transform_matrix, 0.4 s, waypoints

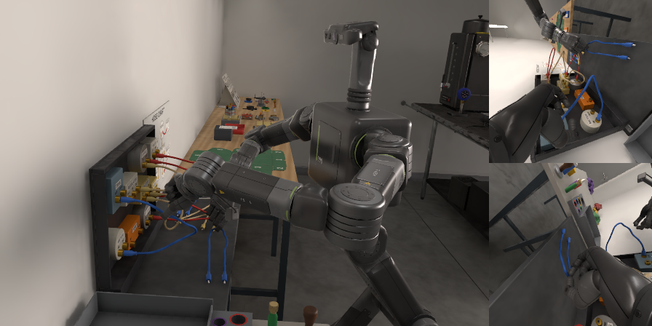R 365 -135 896, 43 -6 -90, 20 98 2, 0, tips 17 38 107, 19 54 108, 6 44 64, -10 41 57, -22 41 52. L 531 129 1077, 65 -30 -70, 42 91 0, 13, tips 17 -27 106, 17 -67 108, 6 -43 74, -10 -40 66, -22 -39 60. Base. Camera 586 1119 1513, -23 -93 -29, -97 22 4
right matrix: -0.881 0.200 0.429 0.365 0.191 0.980 -0.065 -0.135 -0.433 0.024 -0.901 0.896; gripper: 0.000; thumb: 0.017 0.038 0.107; index: 0.019 0.054 0.108; middle: 0.006 0.044 0.064; ring: -0.010 0.041 0.057; little: -0.022 0.041 0.052
left matrix: -0.635 0.420 0.648 0.531 0.296 0.907 -0.298 0.129 -0.713 0.002 -0.701 1.077; gripper: 0.013; thumb: 0.017 -0.027 0.106; index: 0.017 -0.067 0.108; middle: 0.006 -0.043 0.074; ring: -0.010 -0.040 0.066; little: -0.022 -0.039 0.060
base: 0.000 0.000 0.000

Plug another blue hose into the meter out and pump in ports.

right matrix: -0.843 0.406 0.353 0.377 0.400 0.912 -0.092 -0.080 -0.359 0.064 -0.931 0.961; thumb: 0.018 0.047 0.103; index: 0.020 0.046 0.104; middle: 0.006 0.045 0.063; ring: -0.011 0.043 0.056; little: -0.021 0.042 0.051
left matrix: -0.635 0.420 0.648 0.531 0.296 0.907 -0.299 0.129 -0.713 0.002 -0.701 1.076; thumb: 0.017 -0.026 0.106; middle: 0.007 -0.043 0.074; little: -0.021 -0.039 0.059
